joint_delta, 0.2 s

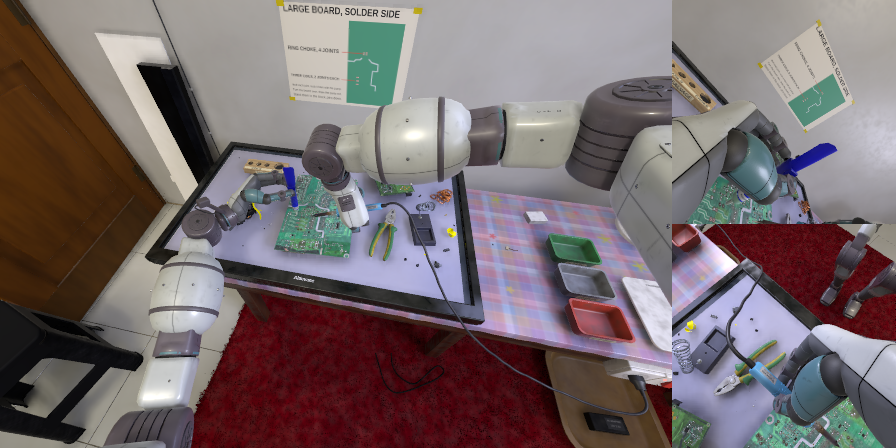R joints 116 25 -105 98 76 -88 -106, 725 -65 757, 64 -19 -75, -77 -20 -61, 12, tips 21 42 153, 28 75 154, 5 74 154. L joints 43 12 3 87 94 -52 12, 785 136 782, 8 -100 0, -100 -8 0, 23, tips 21 -36 153, 30 -82 155, 6 -77 154. Torso joints 372. Base. Head 0 52. Camera 231 0 1315, 62 0 -78, 0 -100 0

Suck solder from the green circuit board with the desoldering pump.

R489467498452493511485488t502529488i500481493m501491496 L501513481476538518463485t501497500i500502500m500501500 B500500500
